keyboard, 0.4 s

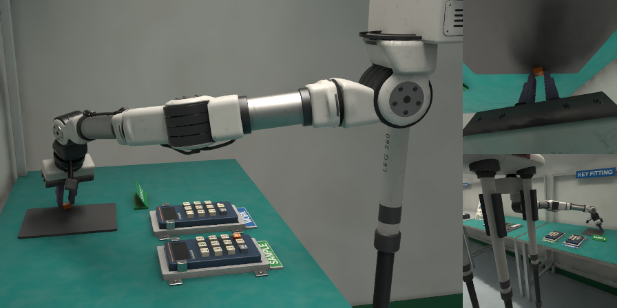R -401 480 1309, -24 88 40, -86 0 -51, 17. Base. Camera 508, 0 27 96, 100 0 0

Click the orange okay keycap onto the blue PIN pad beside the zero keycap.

> d2 r13 x17
